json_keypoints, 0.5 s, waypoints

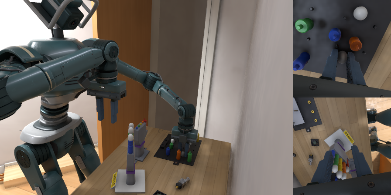R 360 -179 301, 0 0 -100, -100 -1 0, 35. L 538 170 18, 0 0 -100, 100 5 0, 18. Base. Camera 721 -747 596, -36 88 -32, 92 38 3
{"right": {"points": [360.2, -178.8, 420.9, 387.6, -178.8, 300.9, 332.2, -179.3, 301.0]}, "left": {"points": [537.7, 169.6, 138.4, 556.4, 170.8, 18.4, 518.9, 169.0, 18.4]}, "base": [0.0, 0.0, 0.000]}

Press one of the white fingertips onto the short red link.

{"right": {"points": [360.4, -178.9, 421.0, 387.8, -178.9, 301.0, 332.4, -179.3, 301.1]}, "left": {"points": [535.8, 169.7, 151.5, 545.7, 170.5, 31.5, 525.7, 169.6, 31.6]}, "base": [-0.2, 0.0, 0.000]}
